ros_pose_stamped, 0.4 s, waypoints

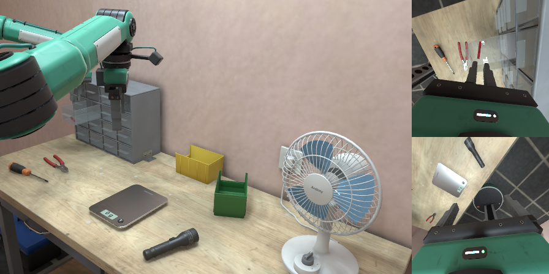R 564 50 409, 0 0 -100, 0 -100 0, 110. L 333 708 260, -14 8 -99, 92 38 -9, 15. Camera 644 -815 713, 14 91 -38, 99 -13 4
right_pose: {position: {x: 0.5641, y: 0.0499, z: 0.4094}, orientation: {x: 1.000, y: 0.000, z: -0.001, w: 0.001}}
right_gripper: {position: 0.1100}
left_pose: {position: {x: 0.3334, y: 0.7075, z: 0.2597}, orientation: {x: -0.556, y: -0.827, z: 0.003, w: 0.081}}
left_gripper: {position: 0.0155}

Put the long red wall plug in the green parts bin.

right_pose: {position: {x: 0.5642, y: 0.0494, z: 0.4094}, orientation: {x: 1.000, y: 0.000, z: 0.000, w: 0.000}}
left_pose: {position: {x: 0.3171, y: 0.7283, z: 0.2406}, orientation: {x: -0.530, y: -0.844, z: 0.011, w: 0.083}}
